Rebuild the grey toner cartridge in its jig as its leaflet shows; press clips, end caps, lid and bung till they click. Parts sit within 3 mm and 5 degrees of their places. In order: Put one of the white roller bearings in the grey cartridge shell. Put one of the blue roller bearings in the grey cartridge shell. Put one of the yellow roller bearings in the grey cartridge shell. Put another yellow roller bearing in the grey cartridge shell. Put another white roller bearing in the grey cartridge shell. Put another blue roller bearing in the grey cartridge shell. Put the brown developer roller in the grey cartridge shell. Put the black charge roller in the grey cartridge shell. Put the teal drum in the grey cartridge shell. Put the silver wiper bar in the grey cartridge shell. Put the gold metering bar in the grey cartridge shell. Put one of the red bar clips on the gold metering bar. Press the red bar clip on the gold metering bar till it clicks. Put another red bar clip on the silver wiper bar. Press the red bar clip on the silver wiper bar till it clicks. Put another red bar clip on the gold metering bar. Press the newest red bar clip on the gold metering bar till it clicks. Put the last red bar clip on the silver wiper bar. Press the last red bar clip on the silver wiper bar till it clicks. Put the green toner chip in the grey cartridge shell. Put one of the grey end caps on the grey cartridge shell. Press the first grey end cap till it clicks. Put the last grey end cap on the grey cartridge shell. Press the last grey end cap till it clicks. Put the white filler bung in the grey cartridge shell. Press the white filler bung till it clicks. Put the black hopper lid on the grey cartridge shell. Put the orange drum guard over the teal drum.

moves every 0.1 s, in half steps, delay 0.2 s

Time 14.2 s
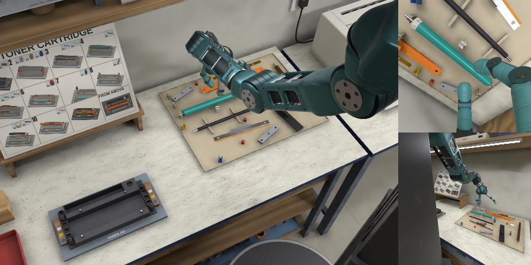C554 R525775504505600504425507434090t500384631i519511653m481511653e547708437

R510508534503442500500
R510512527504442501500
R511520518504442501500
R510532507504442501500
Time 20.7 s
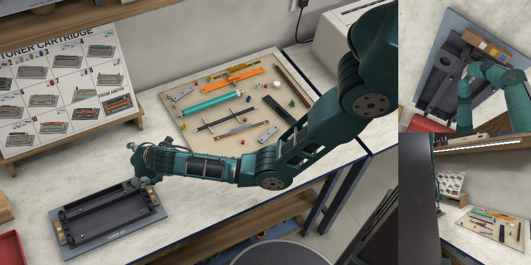C554 R467791420476597502542512410079t500384631i512507652m488507652e553727393

R506520499502496501500
R504520498503494500500
R503518500
R500514500500498500500
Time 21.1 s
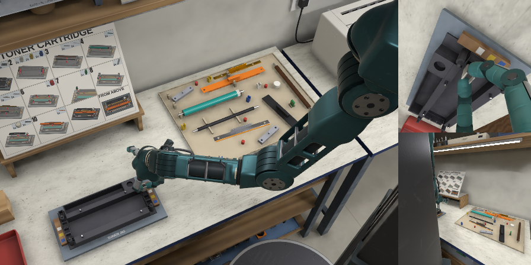C554 R468794420476597502545512411079t500384631i512507652m488507652e554727393

R502508501
R502504501
R503502502
R503502502501500498500
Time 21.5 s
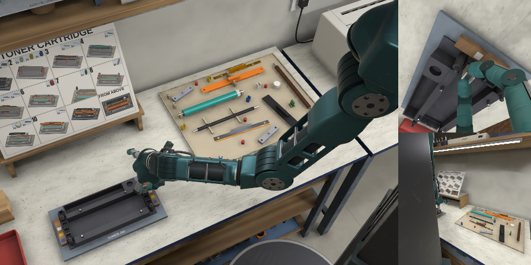C554 R469797420477597502547513413079t500384631i512507652m488507652e554727393

R500504500504500495500
R495506496508500486500
R494508495511500478500
R491508496512500477500i501500500m499500500
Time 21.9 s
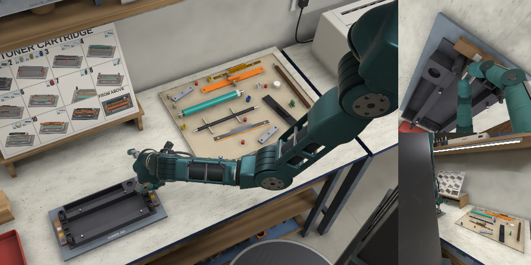C554 R469798420479598503547513413079t500384631i512507652m488507652e553727393

R492508497511500481500
R497504498507500487500
Ri498499500m501499501
Ri497498499
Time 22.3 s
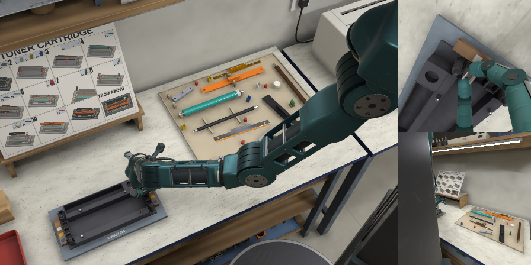C554 R467800419494599511549512414081t500384631i514508653m487507652e542722392

Ri495497498
Ri494497497m501499500
hold
Ri494497497m502499499
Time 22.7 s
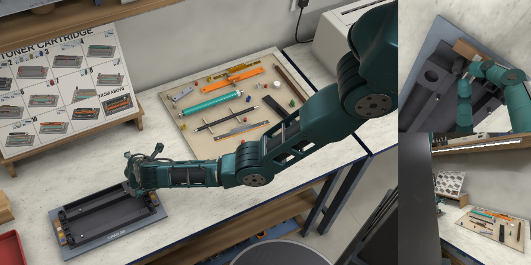C554 R468800419495599511549512414080t500384631i513507653m488507653e541721392

Ri495497497m502499498
Ri507504498m494504499
Ri509505499m491505499
R500502500i509505499m490506500
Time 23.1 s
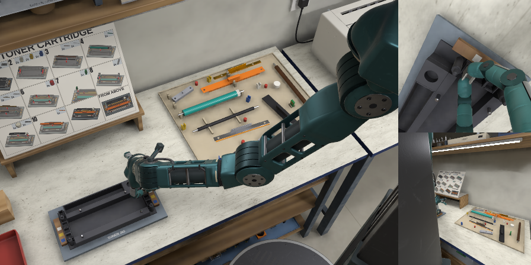C554 R468800419495599511549512414079t500384631i512507652m487507653e541721392

Ri506503501m493504501
Ri501501502m500500501
Ri499499502
Rm503498500
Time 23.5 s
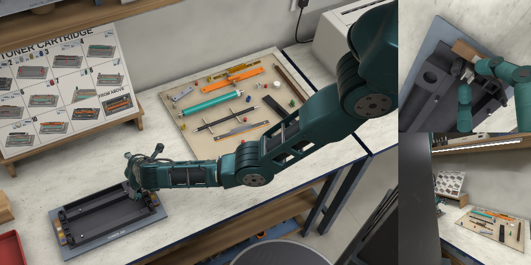C554 R468800419495599511549512414094t500384631i521512651m478513652e541721392

Ri498499500
hold
hold
R500488500
R502474504
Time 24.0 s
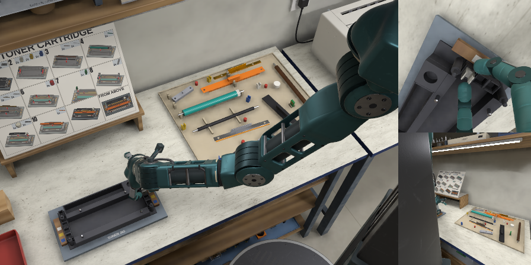C554 R468800419495599511549512414090t500384631i519511653m481511653e541721392

R519462519498512499500
R540458537496526499500
R556474556494542498500
R567494568491554496500
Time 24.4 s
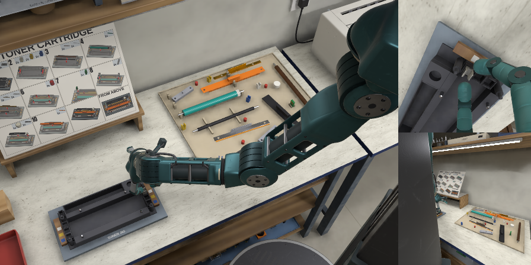C554 R470794422496599510544511411090t500384631i519511653m481511653e543723393

R567504568490560497500
R561506562491560499500
R560508551491560499500
R558506542490560500500
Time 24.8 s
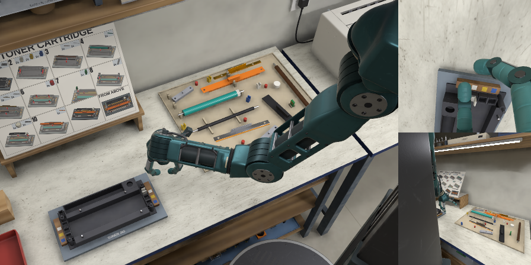C554 R484792435500600504506504400090t500384631i519511653m481511653e548725397

R554506534490560500500
R553506529492560501500
R554506522492560504500
R553506516492560504500
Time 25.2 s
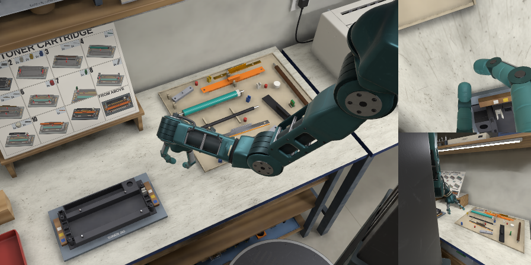C554 R497794443499600497462496408090t500384631i519511653m481511653e550725402

R552504510492560504500
R553504509493560507500
R554504507494558508500
R554504507494558508500
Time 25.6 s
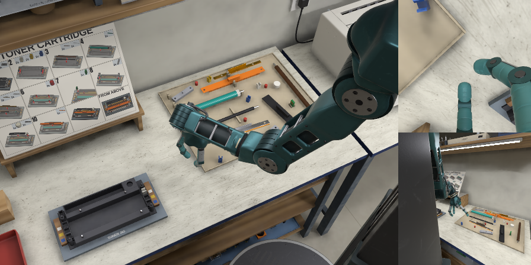C554 R507795445493600493429490430090t500384631i519511653m481511653e555726405

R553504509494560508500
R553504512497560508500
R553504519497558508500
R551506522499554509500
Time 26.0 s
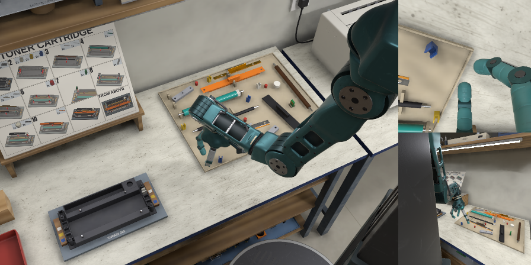C554 R519796447482598495405481473090t500384631i519511653m481511653e563729404

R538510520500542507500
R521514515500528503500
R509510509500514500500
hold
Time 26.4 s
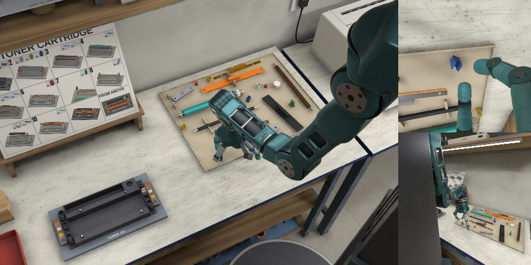C554 R529797451476597502403476508090t500384631i519511653m481511653e569730403

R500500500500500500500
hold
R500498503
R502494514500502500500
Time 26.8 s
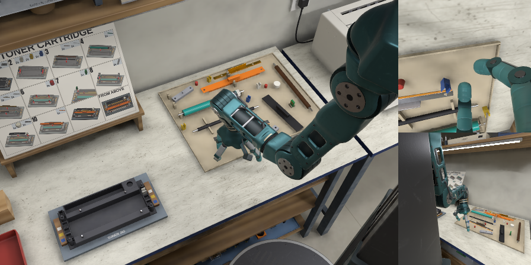C554 R529798452476597503404476512090t500384631i519511653m481511653e570730403

R503488530500504500500
R505490551500508500500
R507496565500514500500
R507506555500512500500
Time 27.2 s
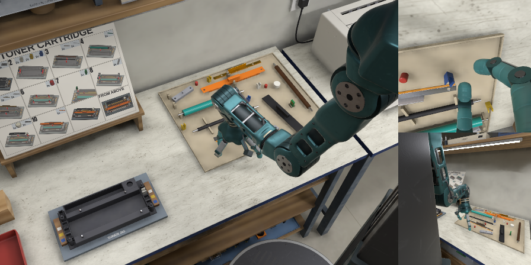C554 R530797456476597503404476514090t500384631i519511653m481511653e569730405

R504510535500508500500
R503508517
hold
hold
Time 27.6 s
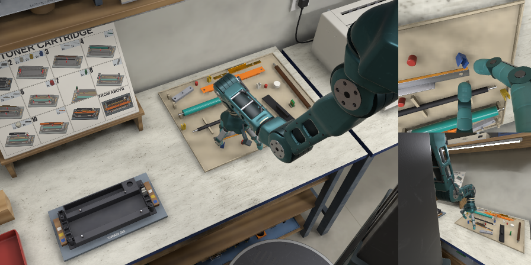C554 R531798467476597505405475521090t500384631i519511653m481511653e566727413

hold
R501512498500502500500
R501522498501502498500
R498528499
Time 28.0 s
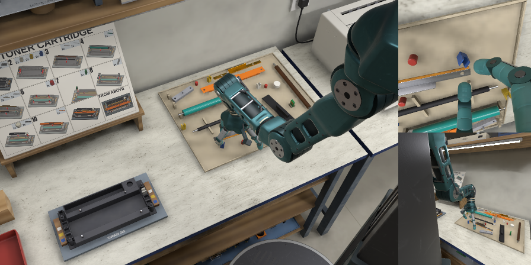C554 R532798467476597505405475521090t500384631i519511653m481511653e565727414

R498528499
R500522500
R500514500
R500508500
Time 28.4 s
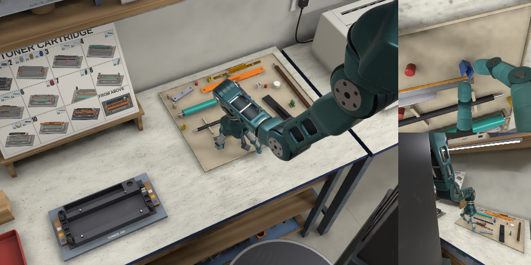C554 R532804466477597506405476522090t500384631i519511653m481511653e565727414

hold
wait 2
Ri493496500m507496500
hold
hold
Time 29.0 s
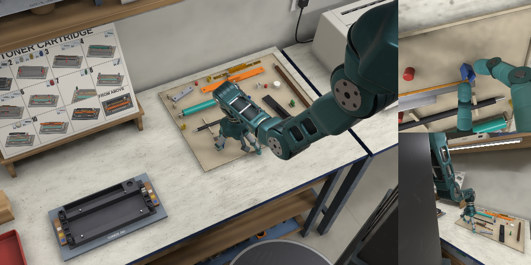C554 R531806466477597506405476522090t500384631i519511653m481511653e564726415

hold
Rm502499499
Ri497499499m503498499
Ri497498498m504497498
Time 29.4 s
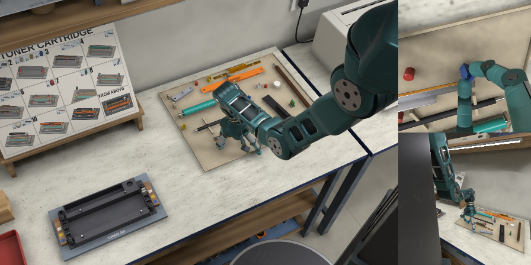C554 R532806466477597506405476522081t500384631i513508653m487508653e564726415

Ri496498498m505497498
Ri495497497m505497498
Rm505497498
hold
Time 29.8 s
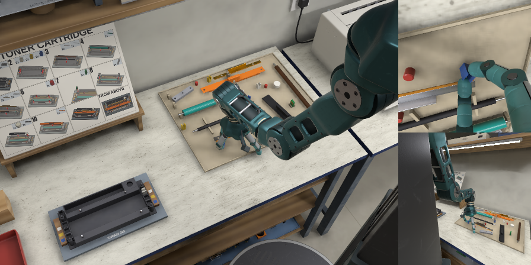C554 R532806466477597506405476522080t500384631i513507653m487507653e564726415

hold
R500486500
R498468499500502500500
R485446489499506502500
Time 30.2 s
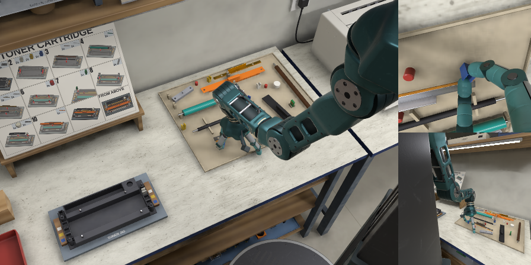C554 R532806466477597506405476522079t500384631i512507652m488507653e564726415

R466434478498512503500
R429450478503518510500
R395474478508522516500
R381488466503530517500
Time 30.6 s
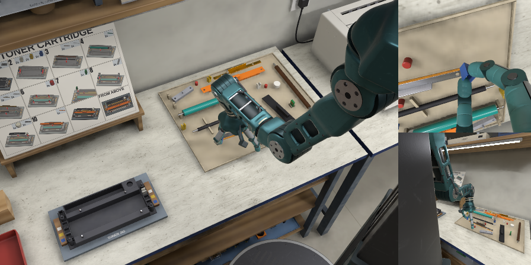C554 R528795464476597506407475527079t500384631i512507652m488507653e565727413

R386494447492536514500
R398498426486540509500
R411498411483542507500
R428498398480542503500
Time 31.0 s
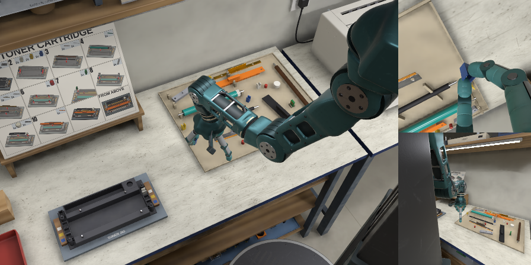C554 R508792459469594514416466542079t500384631i512507652m488507653e557725413

R443498387480540500500
R452496382483538500500
R458498381486536499500
R456500384489536502500
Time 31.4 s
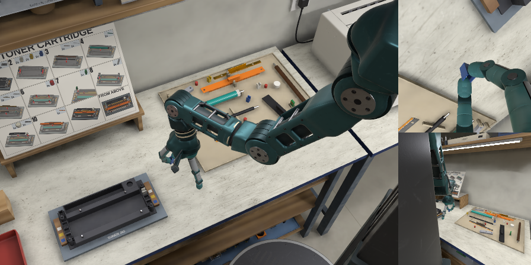C554 R488791437471595512436471572079t500384631i512507652m488507653e550723409

R450506395491534506500
R460516426495524506500
R475524460498512503500
R489520485498506503500
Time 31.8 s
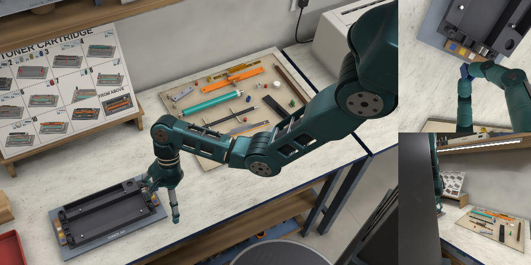C554 R478791413473595512458477588079t500384631i512507652m488507653e548724400

hold
hold
hold
R500504500501494498500
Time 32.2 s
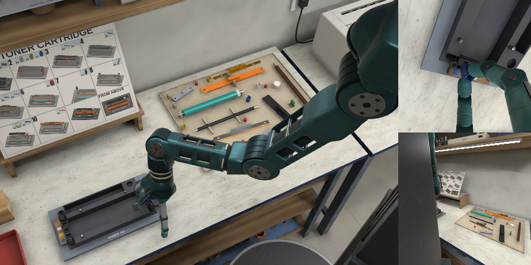C554 R474795408472595513464477590079t500384631i512507652m488507653e547724399

R499510502502490497500
R499512502502490497500
R499512502501492496500
R499510502
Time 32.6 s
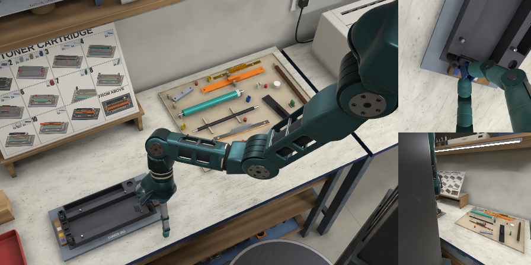C554 R474796408472595513461477589079t500384631i512507652m488507653e546723399

R502508501501498498500
R503504502
R503500502
R502502501501500498500
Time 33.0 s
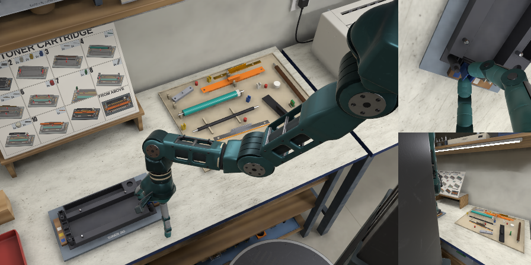C554 R474798408474596512457477587079t500384631i512507652m488507653e543722399

R500504500504500495500
R495506496508500486500
R491508496511500478500
R491508496512500477500
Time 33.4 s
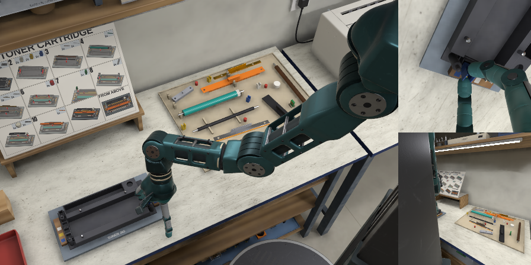C554 R475799408475596514456476587079t500384631i512507652m488507653e543722399

R494508495511500481500
R497504498505500489500
hold
R502498501500500500500
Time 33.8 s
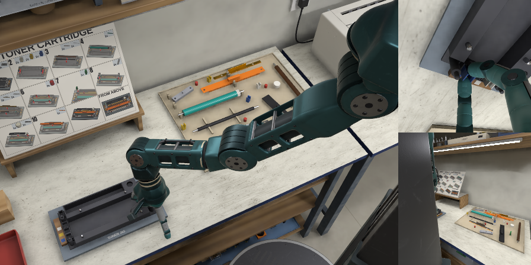C554 R473800408490597521453477585079t500384631i512507652m488507653e530714399

hold
hold
Ri506504500m496502500
Ri509505499m493504500
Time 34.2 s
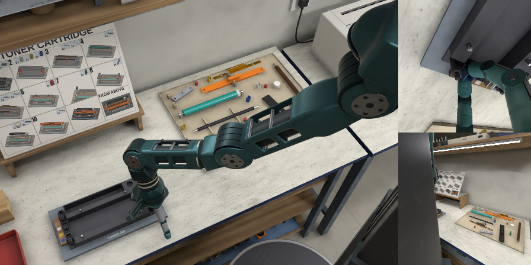C554 R474800408492597522452477585079t500384631i512507652m488507653e529713399

Rm490505500
Rm495503500
Ri499500501m501500500
Ri497498501
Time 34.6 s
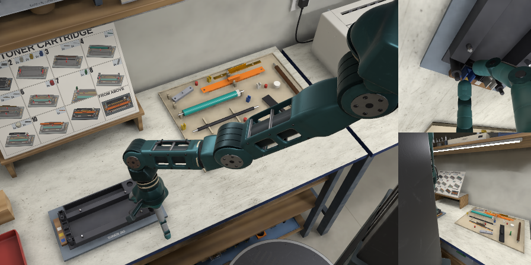C554 R473800408492597522452477585089t500384631i519511651m482510653e529713399

hold
hold
hold
R500490500
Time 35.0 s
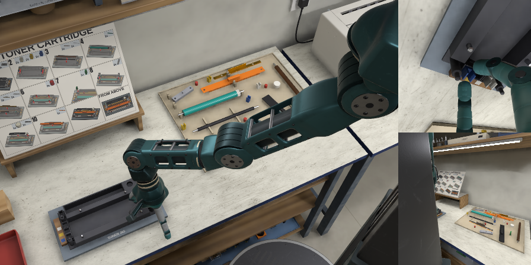C554 R473800408492597522452477585087t500384631i518510652m483510653e529713399

R500478500
R500466500
R500462500
R502466501
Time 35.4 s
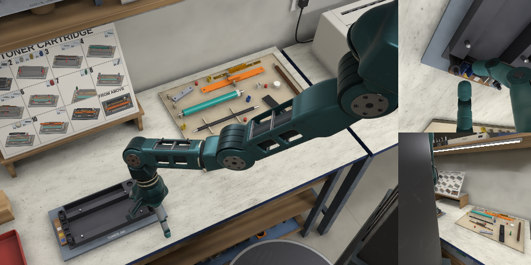C554 R473797408492597522452477585087t500384631i517510652m483510653e530714399

R500474500
R500488500
R500496500
hold
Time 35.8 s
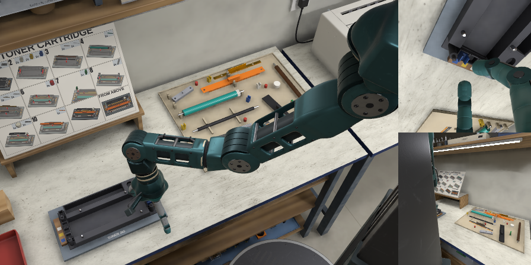C554 R473791408492597522452477585087t500384631i517510652m483510653e533716398

R500500500
Rt500506505
Rt500520515
Rt500527518
Rt500526515
Rt500529512
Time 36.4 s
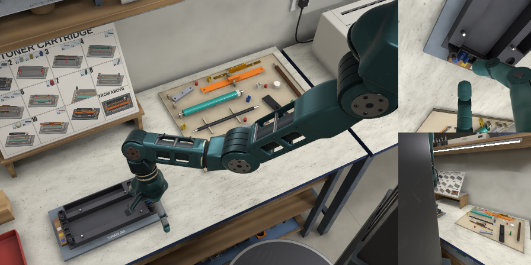C554 R474791408492597522452477585082t500392638i517510652m483510653e533716398

Rt500532508
Rt500535505
Rt500536501
Rt500534496
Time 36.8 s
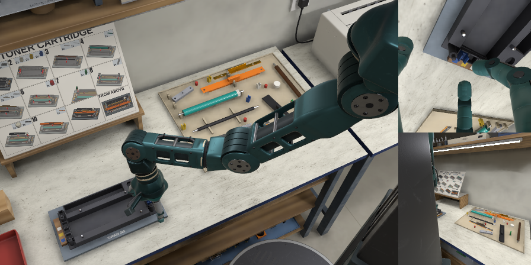C554 R473791408492597522452477585056t500430656i517510652m483510653e533716398

Rt500526494
hold
Rt500505498
hold
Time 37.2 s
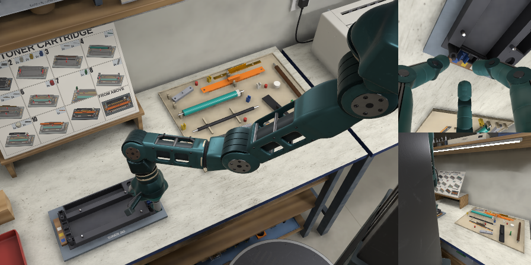C554 R473791408492597522452477585027t500473655i517510652m483510653e533716398

R502496501500502500500
R505480506498510499500
R511464518494520498500
R522460551491534496500
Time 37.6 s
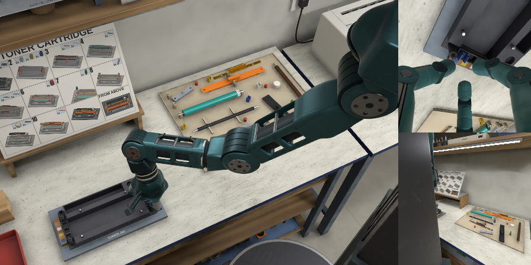C554 R474790408492597522453477585024t500478653i517510652m483510653e533716398

R537466581486548495500
R544480596484554495500
R542492595482556497500
R537498586484556498500
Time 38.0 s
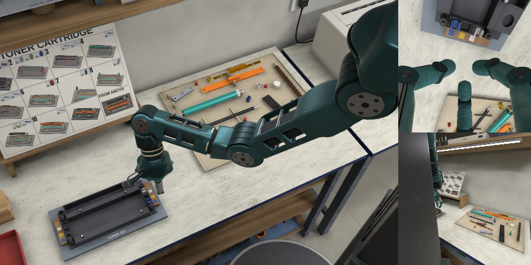C554 R480782420500599515479485597024t500478653i517510652m483510653e537718404

R531498580484556501500
R529496576485556504500
R528492574485556504500
R526490573485556507500
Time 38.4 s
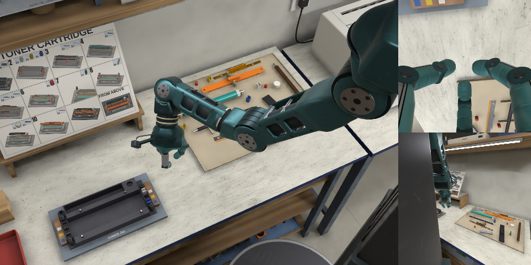C554 R488782438503600501520498598024t500478653i517510652m483510653e543718415

R522488575487556508500
R521488577487556508500
R518484580487556511500
R519484583491556513500
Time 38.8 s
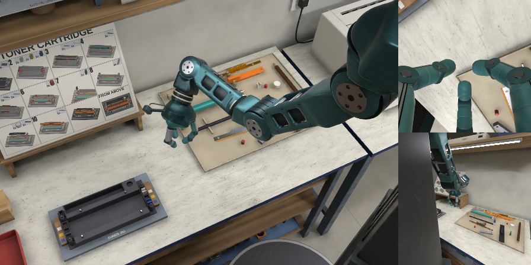C554 R494779453496599490558510581024t500478653i517510652m483510653e550718423

R518482587492556514500
R516480593492556514500
R516478598494556515500
R515478602495556516500
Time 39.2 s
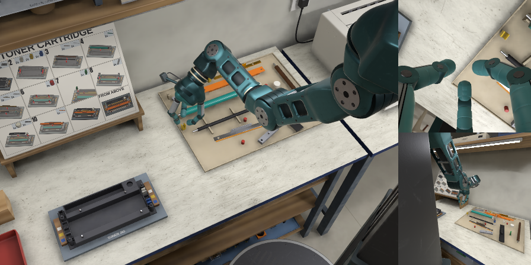C554 R498775471481597487584523549024t500478653i517510652m483510653e556717430

R516478603497554515500
R517476606498556516500
R519474607501556516500
R520472608504556515500
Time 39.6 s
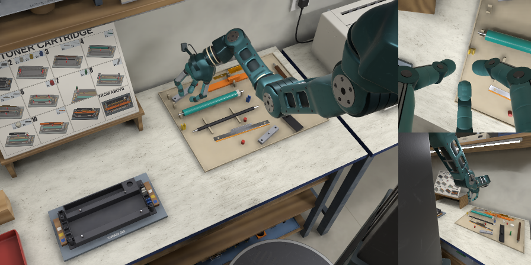C554 R501771491468594492593533515024t500478653i517510652m483510653e562714438

R523472608505556516500
R527470606507556517500
R532470605508556516500
R539472603511554513500
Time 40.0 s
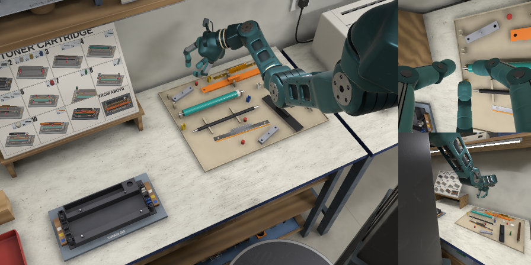C554 R506764517456589512585546473024t500478653i517510652m483510653e565711443

R541478594510550510500
R534492572509538509500
R525504548506524505500
R514506522504512501500
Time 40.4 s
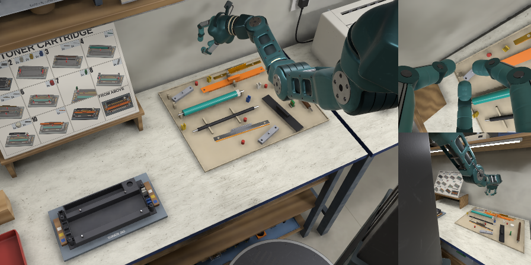C554 R514759537456584531567554449024t500478653i517510652m483510653e568708447

hold
R498500499
hold
hold
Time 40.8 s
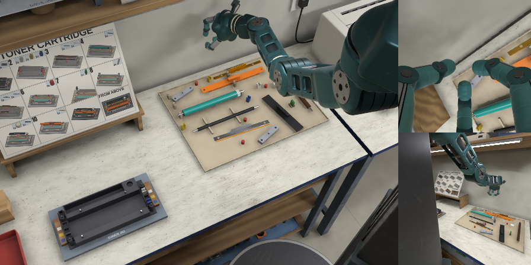C554 R518760543458582539560557444024t500478653i517510652m483510653e568706449

R500508500e500506500
R500520500e500518500
R500532500e500532500
R500542500e500538503
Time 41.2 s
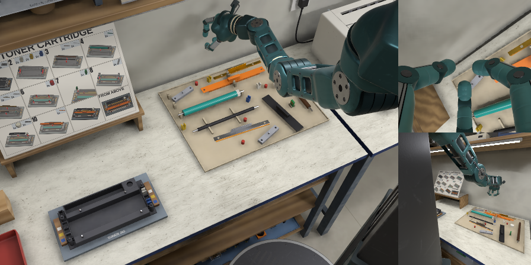C554 R518761543458582539560557444024t500478653i517510652m483510653e568707449

R500552500e498536506
R499548502e499536504
R499542502e499540502
R500540500e500542500
